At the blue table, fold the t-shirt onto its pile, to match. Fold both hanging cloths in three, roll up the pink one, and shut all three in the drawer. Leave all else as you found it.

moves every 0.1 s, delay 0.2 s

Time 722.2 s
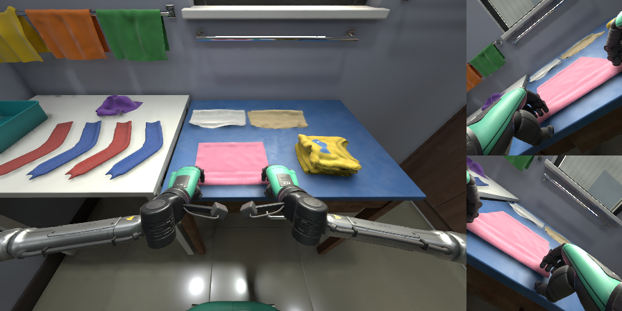C547 R527611322493593536499464593027t515526624i521568625m504568625r488569622l472570609e613568257 L476610321506593536501536407027t515474625i521432625m504432625r488431622l473429609e390566259 E500533

Rt500497500i500503500m500503500r500503500l500503500 L500499500t500503500i500497500m500497500r500497500l500497500
R500496500t500493500i500507500m500507500r500507500l500507500 L500496501t500507500i500493500m500493500r500493500l500493500
R500493501499500500500 L500493501499500500500t500506500
R500493502497500500500 L500493502498500500500
R500495503496500500500 L500495503496500500500
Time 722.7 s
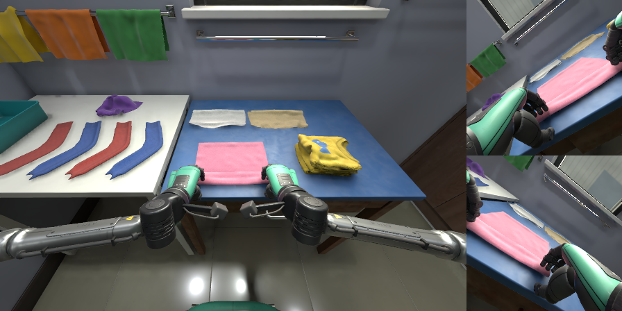C547 R527610322493593536499464593037t515521624i521573625m504573625r488574622l472575609e613568257 L476610321506593536501536407037t515479624i521427625m504427625r488426622l473424609e390566259 E500533

R500497506495500500500 L500498506494500500500
R500499509493500500500 L500499508493500500500
R500500509492500500500 L500500509492500500500
R500500509492500500500 L500501509491500500500
R500501507493500500500 L500501507493500500500
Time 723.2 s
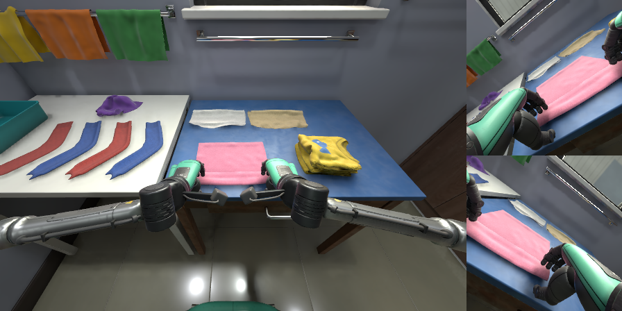C547 R527608324493596527499473596041t515519624i521575625m504575625r488576622l472577609e612566259 L476608324507596527501527404041t515481624i521425625m504425625r488424622l473422609e391564261 E500533

R500504504494500500500 L500504504495500500500
R500507502496500500500 L500507502496500500500
R500509501497500500500 L500509502497500500500
R500507501 L500506501
hold
